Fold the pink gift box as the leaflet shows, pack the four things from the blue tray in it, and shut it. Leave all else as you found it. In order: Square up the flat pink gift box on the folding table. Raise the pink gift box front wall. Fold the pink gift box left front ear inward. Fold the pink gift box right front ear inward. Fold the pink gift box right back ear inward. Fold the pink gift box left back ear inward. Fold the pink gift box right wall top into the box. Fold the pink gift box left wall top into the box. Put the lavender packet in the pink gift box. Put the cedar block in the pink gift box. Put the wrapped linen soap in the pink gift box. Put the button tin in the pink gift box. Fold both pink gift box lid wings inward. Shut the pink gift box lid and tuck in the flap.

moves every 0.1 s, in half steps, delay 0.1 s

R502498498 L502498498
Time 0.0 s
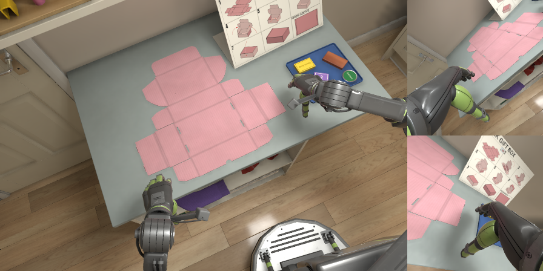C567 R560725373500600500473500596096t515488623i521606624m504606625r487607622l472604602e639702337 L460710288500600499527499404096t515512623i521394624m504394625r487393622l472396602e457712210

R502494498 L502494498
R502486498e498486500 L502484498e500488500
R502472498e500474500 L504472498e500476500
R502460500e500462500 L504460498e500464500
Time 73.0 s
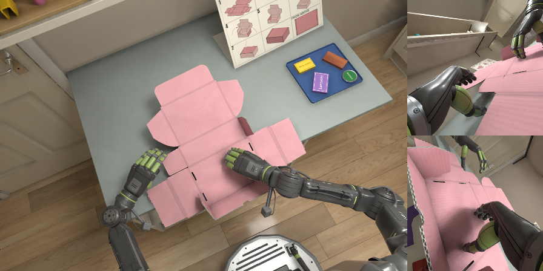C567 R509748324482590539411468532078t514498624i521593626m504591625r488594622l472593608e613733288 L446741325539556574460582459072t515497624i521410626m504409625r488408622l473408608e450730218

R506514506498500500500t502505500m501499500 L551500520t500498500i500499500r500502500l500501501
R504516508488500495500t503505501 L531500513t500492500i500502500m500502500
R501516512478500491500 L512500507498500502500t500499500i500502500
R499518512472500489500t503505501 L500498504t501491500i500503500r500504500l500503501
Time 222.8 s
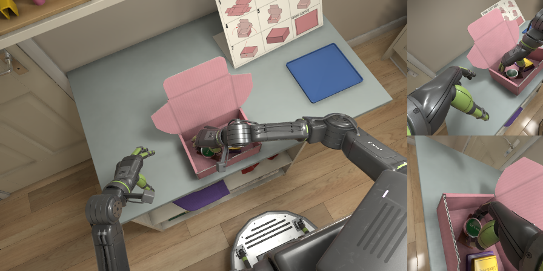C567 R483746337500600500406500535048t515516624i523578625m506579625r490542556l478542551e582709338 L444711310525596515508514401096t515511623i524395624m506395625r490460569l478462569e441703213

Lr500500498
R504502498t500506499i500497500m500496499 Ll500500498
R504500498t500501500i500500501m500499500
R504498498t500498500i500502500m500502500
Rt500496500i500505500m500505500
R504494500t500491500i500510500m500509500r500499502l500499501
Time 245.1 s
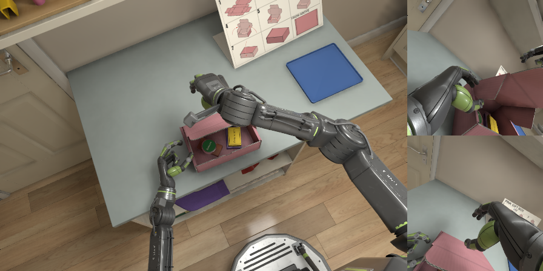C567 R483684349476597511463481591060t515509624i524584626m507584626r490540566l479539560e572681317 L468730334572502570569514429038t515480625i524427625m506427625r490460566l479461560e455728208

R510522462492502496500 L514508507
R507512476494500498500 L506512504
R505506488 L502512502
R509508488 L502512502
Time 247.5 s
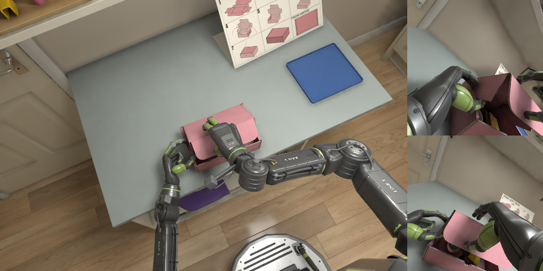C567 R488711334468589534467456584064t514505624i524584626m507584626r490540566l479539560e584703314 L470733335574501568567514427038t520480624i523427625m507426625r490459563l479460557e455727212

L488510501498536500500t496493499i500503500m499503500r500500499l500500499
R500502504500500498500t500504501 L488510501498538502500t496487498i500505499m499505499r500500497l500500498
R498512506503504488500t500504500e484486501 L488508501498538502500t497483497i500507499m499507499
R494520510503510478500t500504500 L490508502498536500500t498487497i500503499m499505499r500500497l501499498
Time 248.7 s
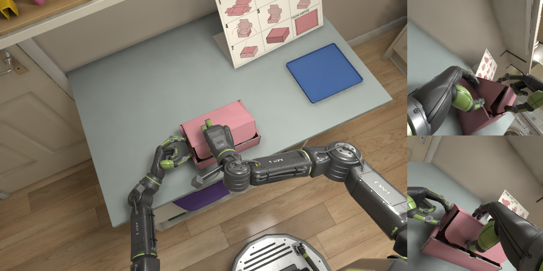C567 R487722337486592538466460585063t514506624i524585626m507585626r490540565l478539560e578703312 L466733335594501534534515407040t517480624i523427625m507424626r490460563l478460557e449716228

R504520496508498506500 Lt497502500r500500502
R502516498502498502500t502507501 Lm498505499r500500502
Rt503507501r500499502 Lt497500500l501500501
Lm498506499
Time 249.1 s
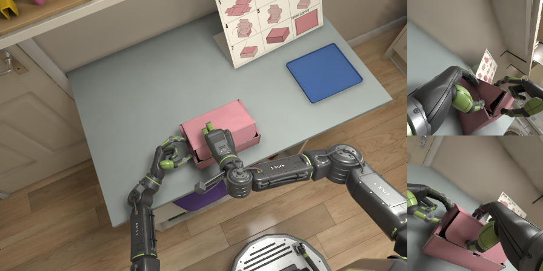C567 R487724336484589542466455583063t514507624i524585626m507585626r490541566l478539560e579705311 L466733335594501535534515407042t516482624i523427625m507424626r490460566l478460559e449716228

R504516500t502506500i500500499m500498499r500499501 Lt497499500m498507499l500501501
R510520496496496500500t501509500i500497500m500496499r500499499l500500499
R518524491490490498500r500500498l501501498 Lt497498500m499508498
R521532489484492495500t500506500m500495500r500500497l501500497e524508505
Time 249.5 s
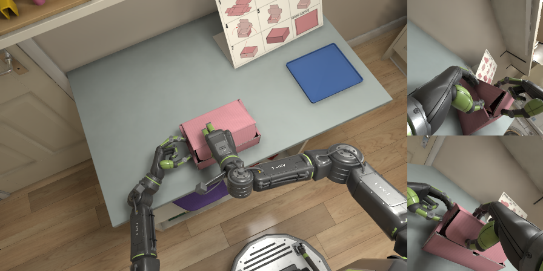C567 R488724335483590540463457582062t516511624i524588625m507588625r490541565l479539559e581705312 L466733335594501534534515407041t515481625i523427625m506425626r490460566l478461560e449716228

R519540487480498495500t500505500i499495500r500500497l500500497e512508501 Lt497498500m499508498
R515550487480502491500l500500498
R513560487478500489500 Lt497498499
R513574487478500489500
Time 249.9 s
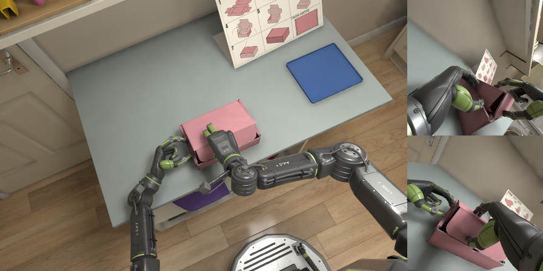C567 R489725333484593534461463584065t516516624i525595624m507596624r490542562l479539556e582704313 L466733335594501535534515407038t515479625i523427625m506427625r490460566l478461560e449716228

R513584489480500489500
R500500504500500500500l500500501 L500500504500500500500
R500500504r500498500 Lt498500500
Rm499487500 Lt499501500
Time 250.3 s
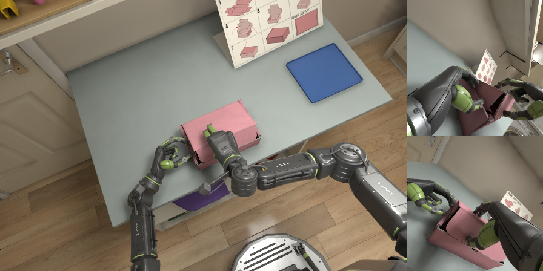C567 R489724334484592536461461583059t515513624i523587625m507586625r490541562l478539556e581705313 L466733335594500534534515407035t514480624i523427625m506431625r490460566l478461560e449716228

Rt500505500i500497500m500496500 Lm499501499
Lt499499500m499499500
Rt500505500 Lm499499500
Rt500506499i500497500m499495499 Lm500498500
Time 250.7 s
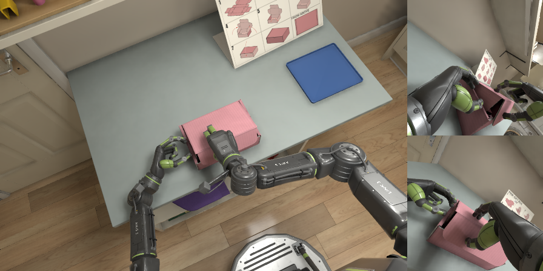C567 R489725334484593534461462584058t515512625i523585625m507586626r490541563l478539557e582705312 L466733335594500534534515407035t514479624i523427625m505431624r490460566l478461560e449716228

Rr500500499l501500499 L504502498498498500500t500500501m500498500
Rr500500498 L506498498496490502500m500497500
Rr500500497l500501498 L510496496496484502500t501501501m500497501
R502492500502500502500t501504500i500498500l500501498 L512498497498486502500t501501500m500497501
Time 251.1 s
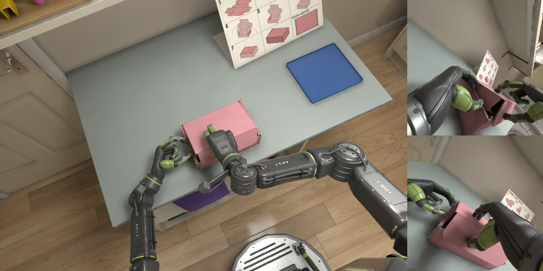C567 R489725334484593534461463584057t515512624i523585625m506585625r490541561l479539556e582705312 L466733335592502539538514409036t514479625i523427625m506428624r490460566l478461560e448716226

R500482502t501502500i500499500m500497500r500501498 L512502501500490502500m500499501
R500476506494500500500t501501500r500501500 L510508500t501502500
R498474510486500495500t501500500r500500501l501500501 L508512500t500503500
R497476512484500493500t501496500i500501500m501503500r500498507l501499506 L506516498
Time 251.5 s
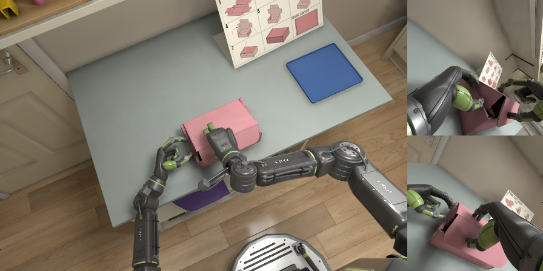C567 R489721335485594530461467586056t514511624i523583625m506582625r490542560l479540554e580703313 L467733336590502544543514411036t516477624i523427625m507426626r490460566l478461560e449718222

R498480510486500493500 L506516498498500500500t498504500m500501499
R498488506490500498500t502498500
Rt502501501l500500501 L506514500t497505500m498501499
Lt496505500
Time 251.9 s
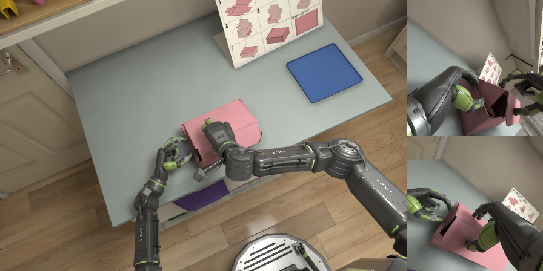C567 R488719336488597523460475588063t514506624i523584625m507584625r490540566l479539560e578700314 L467734336590501544543515411036t518478624i523427625m508426625r490460566l478461560e449719223

Rt502503501 Lt495505500
Rt502504500 L504510498t495506501m498502500
Rt502504500 L502494502m497502500
Rt502505500 L500482504496498502500t494506501
L504480504
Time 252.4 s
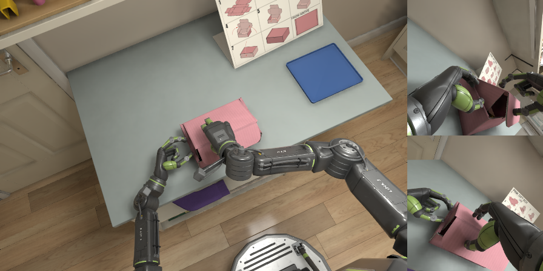C567 R488719336488597523460474588063t515506624i523584625m507584625r490540566l479539560e578700314 L467733336590502544543514411037t516479624i523427625m507427625r490460566l478461560e449718223

Rt502505500 L508486504m501500500
R504498498t502504500 L510494504t501499500m501499500
L510500504t503497499m501499500
Rt501502500 L506508502
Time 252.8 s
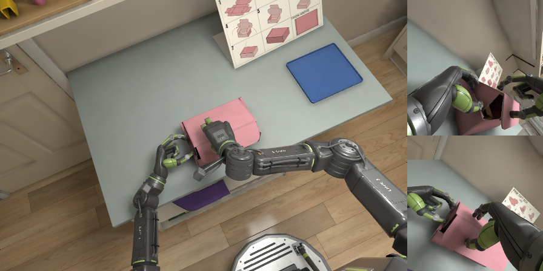C567 R488719336488597523460474588059t516510624i523584625m507584625r490540566l479539560e578700314 L468731337590502544544513411041t512483625i523427625m506427625r490460566l478461560e448717223

Rt500501500 L504512500t503497500
L502518498
R502498500502500500500 L502522498
R500496506504500500500t500499500 L504520498
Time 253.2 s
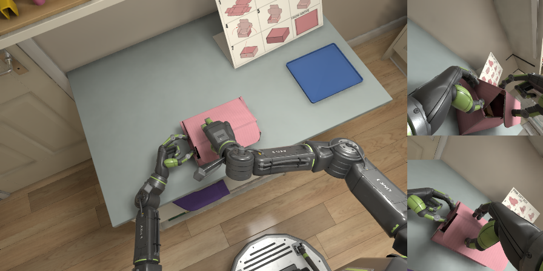C567 R488719336488597523460474588058t516511624i523584625m507584625r490540566l479539560e578700314 L468733337590502544544514411038t518479625i523427625m507426625r490460566l478461560e449718224

R495492512t499499500 Lt496499500
R495490514502500502500 Lm498502500
R497488514 Lt494500500
R500492510 Lt493501499
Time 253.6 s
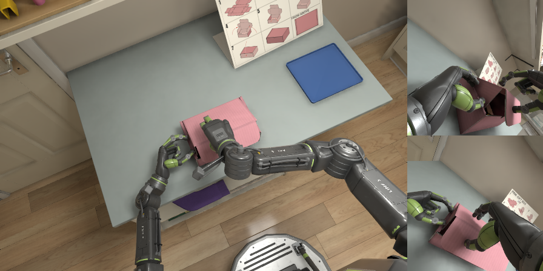C567 R487717338487596525460472587062t515507624i523584625m507584625r490540566l479539560e578699314 L468733337590501544544515411037t519478625i523427625m508425625r490460566l478461560e450719224

L502516500m497503500
Rt499504500 Lt492501499
Rt499505500 Lt491501500
R502502502 Lt491500500m496503499
R502506502502502500500t499506500e498494502 L504518498t490500500
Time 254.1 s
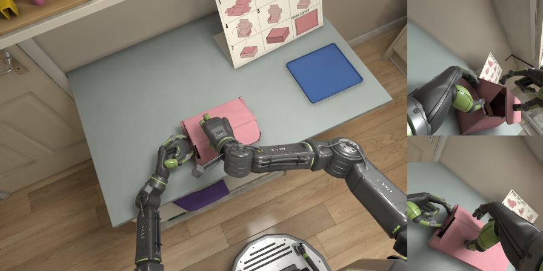C567 R487716338487596525460472587062t515507624i523584625m507584625r490540566l479539560e577699314 L468733337590501544544515411038t518479624i523427625m508426626r490460566l478461560e450719225

R500510504500504500500e496496500 L504520496
R500512508500504500500 L506522496t490501499
R500510510t500505500 L506522496m497504499
R497506512 L506522494t489502499
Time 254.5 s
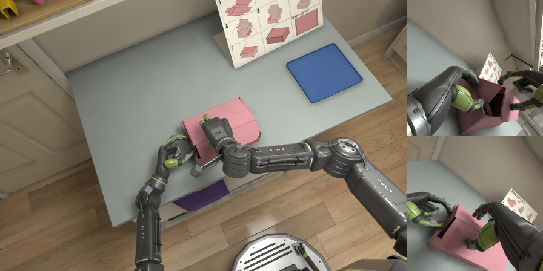C567 R487718339488596525462472588060t515509624i523584625m507584625r490540566l479539560e577698314 L468733337590501544544515411037t517478624i523427625m506425626r490460566l478461560e450719224

R497502514 Lm497505499
R497496514 Lm497506499
R497492514 Lt489504500m498507499
R498492510
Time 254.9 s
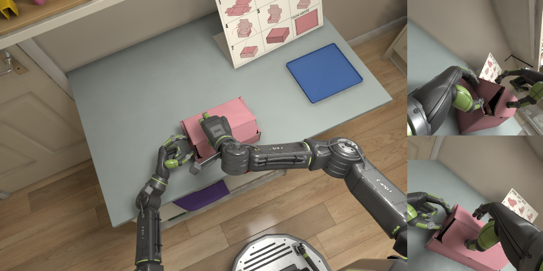C567 R486718341488596525462472588061t515508624i523584625m507584625r490540566l479539560e576697314 L469733337590501545544515411037t517477624i523427625m506424626r490460566l478461560e450719224

Rt500507500 Lt488504499m498508498
R502500504t501507500 Lt488505499
Lm498508498
R502502504500500500500 Lt487505499m498509498
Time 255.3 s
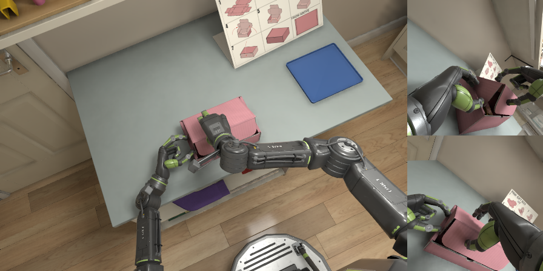C567 R485717342488596525462472588061t515508624i523584625m507584625r490540566l479539560e576697314 L468733337589500545544515411037t516478624i523427625m506425626r490460566l478461560e450719224

R498506508496500498500t501508500
R495510512494500498500 L506522494t487506499
R495514512492500498500 Lt486506499m499509497
R497516512494500498500 Lm499510497
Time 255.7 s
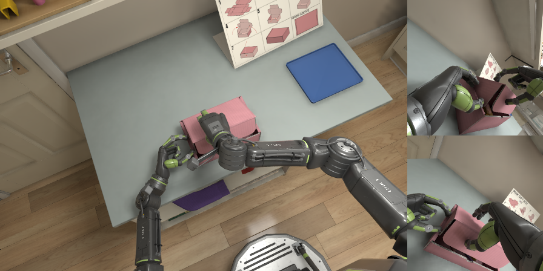C567 R485718343490597522461476589061t514508624i523584625m507584625r490540566l479539560e575697314 L468733337589501545544515411037t516478624i523427625m506425626r490460566l478461560e450719224

R500512508496500498500t502508500 L506522492
Lt486507499
hold
Rt502509500 Lt486508499
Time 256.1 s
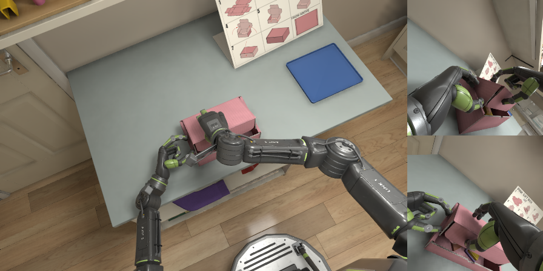C567 R484720344491598519461480590061t515508624i523584625m507584625r490540566l479539560e574697313 L468733337589501545544514411036t516478624i523427625m506426625r490460566l478461560e449719223

R502504500 Lt485508499
R502514498498502500500
R502524496 Lt485509499m499509498
R504528490504500502500
R507528484510500504500
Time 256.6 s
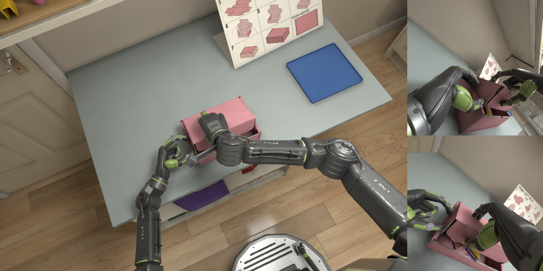C567 R484723343491598518462480590059t515510624i523584625m507585625r490540566l479539560e575699313 L468733337589500545544514411036t516478624i523427625m506427625r490460566l478461560e449719223

R511528480508500502500 Lt485509499
R511524478t501506500m499498501 Lt484510499
R513518477496500498500m499496501
R513512477492500498500t500506500i500497500m499494500 Lm499507498
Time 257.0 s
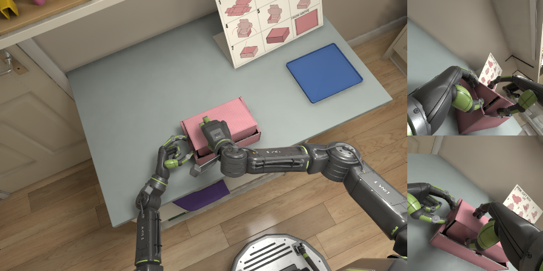C567 R486727339489597523462475589063t516510624i524587625m507590625r490540566l479539560e577703312 L468733337589500545544514411036t516478624i523427625m506428625r490460566l478461560e449719223

R511508482492500498500i500496500m500491500 Lt484510499
Rt499501500i500496500m500491500 L508522492m499506498
Rt499495500m500492500
Rt499494500i501500500 Lt484511498
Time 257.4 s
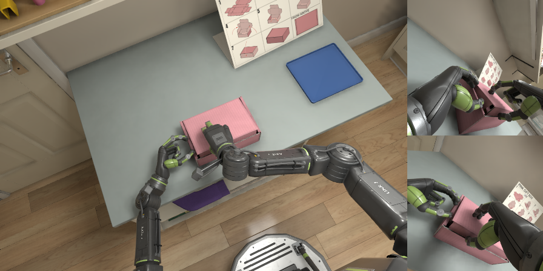C567 R487728337490597520462477590055t516515624i524583625m506587626r490540566l479539560e578704312 L468733337589500545544514411036t516478625i523427625m506428625r490460566l478461560e449719223

Ri500501500m500493499 Lm499505498
Rm500493499 Lt483511498
R502498500500500500500t500499500m500493499 L502498500500500500500
Rm500493499 Lt483512498
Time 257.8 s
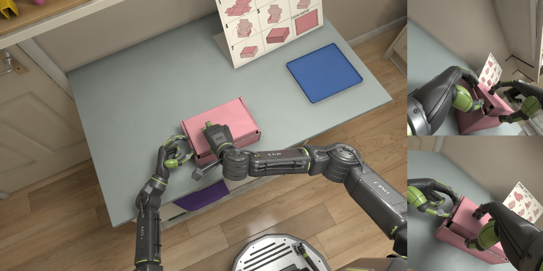C567 R487728337490597520462478590059t515510624i524584625m506585625r490540566l479539560e578703312 L468733337589500545544514411036t515478624i523427625m506429625r490460566l478461560e449718223

Lm500499500
Rm500497500 Lt488509499m501495502
Rm500498500 Lt489508499m501495502
Lt490508499
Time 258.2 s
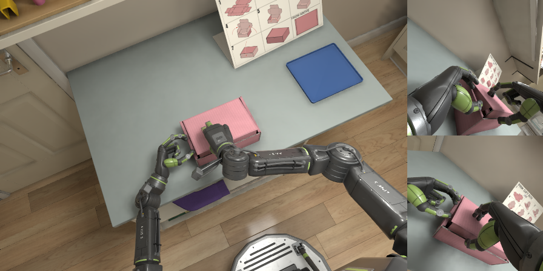C567 R487728337490597521462477590058t515510624i524584625m506582625r490540566l479539560e578703312 L468731338589500545545513411039t511482624i523427625m506429625r490460566l478461560e449718223

R502502496m500499500 L506516492500500504500t491507499
R502504492500498498500 L511530488500502506500m500499500
R502504492m500499500 L511532488t491508500
Rm500499500 L508526492498502506500
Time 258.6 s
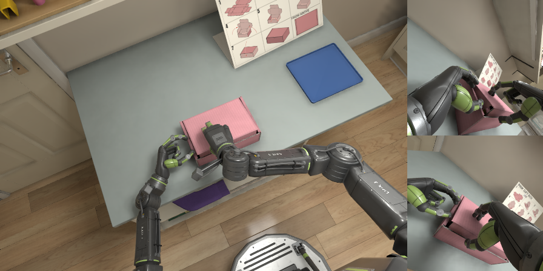C567 R487728337491597521461477589059t515510624i524584625m506584625r490540566l479539560e578703312 L468733337590500544544514411036t517478624i523427625m507427625r490460566l478461560e450719223

hold
L508524494498500504500t486513500
Lm498502500
Lt485514499
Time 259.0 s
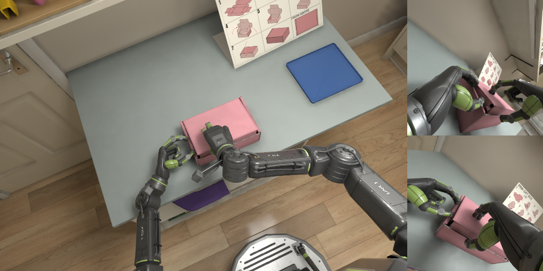C567 R487728336491597521461477589059t515510624i524584625m506584625r490540566l479539560e578704312 L469733336590501544544515411035t518476624i523427625m508425626r490460566l478461560e450719223

R502506496 L506516494t485515499
R506510492 L504506494m498503499
R508514490 L504496492t485515498
R508516490 L502486492t485515498i500499500m499501499
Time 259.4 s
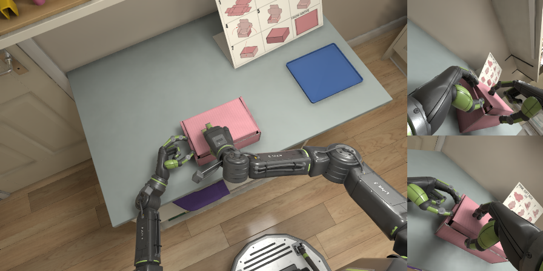C567 R488730336491597521461477589060t515510624i524584625m506585625r490540566l479539560e578705311 L468733336590502544544514411038t516480624i523427625m506427625r490460566l478461560e448718222

R506516490 L495474484t488525496i500488500m500487500
R506516492 L481462473t491524496
R506518494 L470454463t497517497m501490500
R504520496m500496500 L466452456t508495502
